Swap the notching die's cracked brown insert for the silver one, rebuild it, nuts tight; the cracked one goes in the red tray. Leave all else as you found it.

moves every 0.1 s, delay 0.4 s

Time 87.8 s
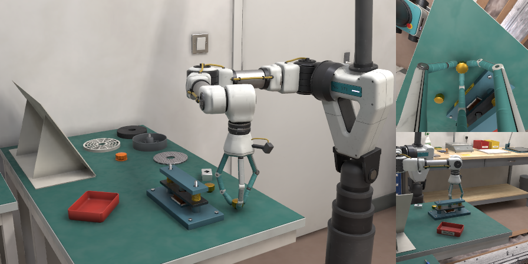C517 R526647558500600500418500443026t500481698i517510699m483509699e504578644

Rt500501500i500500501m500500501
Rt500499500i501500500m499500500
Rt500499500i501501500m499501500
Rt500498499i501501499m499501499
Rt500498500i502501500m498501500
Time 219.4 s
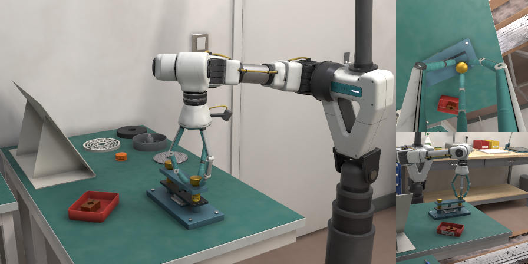C517 R498624546500600500458500409040t500474699i523513700m477513700e509568633

R501499500500520500500t500503499i495498498m505497498
R502499500500530501500t500509496i487493495m512492495
R501499500500541501500t500512496i484492494m516490494
R502499500500554500500m514490495
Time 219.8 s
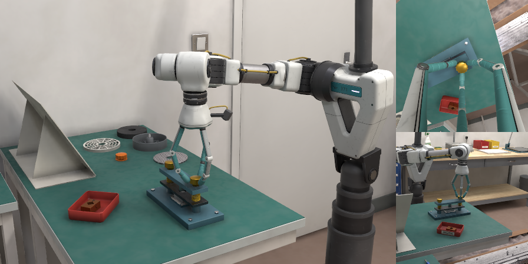C517 R498624546500600500454500411029t500479700i518510700m482510700e509568633

R502498500499564500500
R502499500499571500500
R502499500500574500500
R501499500500575500500
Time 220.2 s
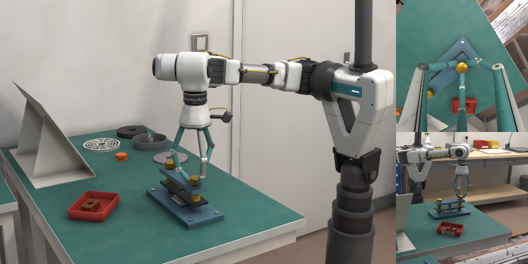C517 R498624546500600500431500428026t500480699i517509699m484510699e509568633

R501499499500575500500
R501498499500575500500
R502498500500575500500t500512496i484492494m515490494
R502499500500575500500i484491494m516490494
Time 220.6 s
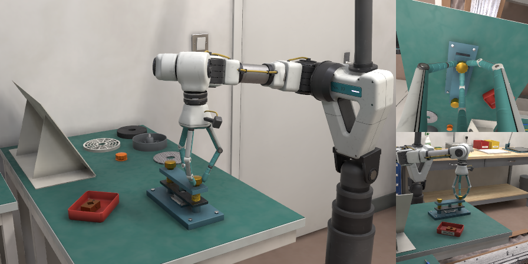C517 R498624547500600500400500492026t500480699i517509699m483510699e509568634

R502499500500575500500
R501498500500575500500m517489494
R501498500500576500500i483491494
R502499500500576500500
